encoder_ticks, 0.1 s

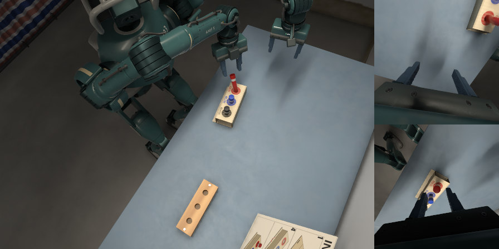R joints 134 -16 -107 85 125 -77 122, 345 133 130, 21 -13 -97, 54 84 1, 46. L joints 125 53 -114 96 -69 92 -39, 464 289 142, 0 -1 -100, -98 -20 0, 81. Torso joints 244. Base. Camera 638 -380 907, -35 28 -89, 80 59 -12
3576,1869,826,3020,3472,1175,3431,46,3474,2648,745,3141,1263,3096,1602,81,244,0,0,2048

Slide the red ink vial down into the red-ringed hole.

3549,1864,801,3034,3447,1205,3443,46,3475,2648,745,3141,1263,3097,1602,81,244,0,0,2048
